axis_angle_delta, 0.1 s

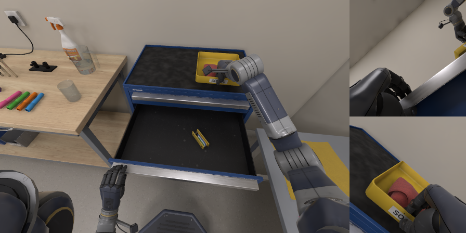R 665 -120 273, 31 2 -95, 95 9 31, 0, tips 16 38 124, 22 50 126, 5 49 125, -12 49 120, -27 50 108. L 293 241 65, 99 0 -14, -14 3 -99, 16, tips 16 -32 123, 21 -63 125, 4 -63 125, -13 -62 121, -28 -60 109. Base. Head 7 50. Camera 109 9 662, 64 8 -77, 12 -99 0

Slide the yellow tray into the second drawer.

right position: -3.2 3.2 0.0; rotation: 0.06 -0.41 0.91 0.4; thumb: 0.5 4.0 -2.3; index: -0.4 -2.4 -1.3; middle: 0.0 -1.2 -0.7; ring: 0.0 -0.3 -0.1; little: 0.0 -0.1 0.0
left position: 0.0 0.0 0.0; rotation: -0.47 0.88 -0.09 0.8; gripper: 0.1; thumb: 0.4 -3.6 -1.9; index: -0.1 2.1 -0.9; middle: 0.1 1.2 -0.5; ring: 0.1 0.5 -0.1; little: 0.1 0.2 -0.1
base: 0.0 0.0 0.0
